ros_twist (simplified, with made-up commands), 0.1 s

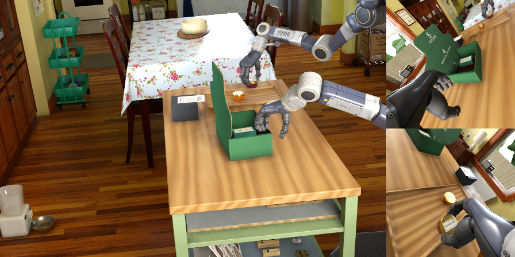R 517 -519 62, -1 0 -100, 79 61 -1, 48, tips 15 14 125, 24 77 126, 7 78 126, -10 40 61, -21 39 55. L 537 246 152, 11 -13 -99, -66 73 -17, 52, tips 15 -13 125, 21 -80 125, 4 -80 125, -13 -81 122, -28 -82 109. Base. Camera 778 1797 866, 1 -91 -40, -100 2 -7

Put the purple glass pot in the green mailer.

right_twist: {linear: {x: 0.007, y: 0.077, z: 0.101}, angular: {x: 0.00, y: 0.00, z: 0.00}}
right_gripper: {position: 0.033}
right_thumb: {thumb_x: 0.004, thumb_y: 0.011, thumb_z: -0.009}
right_index: {index_x: 0.000, index_y: 0.000, index_z: 0.000}
right_middle: {middle_x: 0.000, middle_y: 0.000, middle_z: 0.000}
right_ring: {ring_x: 0.000, ring_y: 0.000, ring_z: 0.000}
right_little: {little_x: 0.000, little_y: 0.000, little_z: 0.000}
left_twist: {linear: {x: 0.000, y: 0.000, z: 0.000}, angular: {x: 0.00, y: 0.00, z: 0.00}}
left_gripper: {position: 0.052}
left_thumb: {thumb_x: 0.000, thumb_y: 0.000, thumb_z: 0.000}
left_index: {index_x: 0.000, index_y: 0.000, index_z: 0.000}
left_middle: {middle_x: 0.000, middle_y: 0.000, middle_z: 0.000}
left_ring: {ring_x: 0.000, ring_y: 0.000, ring_z: 0.000}
left_little: {little_x: 0.000, little_y: 0.000, little_z: 0.000}
cmd_vel: {linear: {x: 0.000, y: 0.000}, angular: {z: 0.00}}
